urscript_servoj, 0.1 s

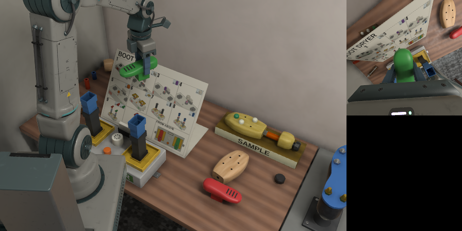R joints 10 7 -16 115 3 57 29, 426 -166 348, 1 0 -100, -83 -56 -1, 43. Torso joints 604. Base. Camera -573 -309 1059, 73 3 -68, 5 -100 1
servoj([0.1759, 0.1294, -0.2738, 2.0119, 0.0469, 1.0010, 0.5086])
rq_move(155)
set_torso([0.604])
set_base([0.000, 0.000, 0.0000])

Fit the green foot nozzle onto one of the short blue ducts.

servoj([0.1612, 0.0272, -0.2552, 2.1702, 0.0074, 0.9517, 0.4210])
rq_move(166)
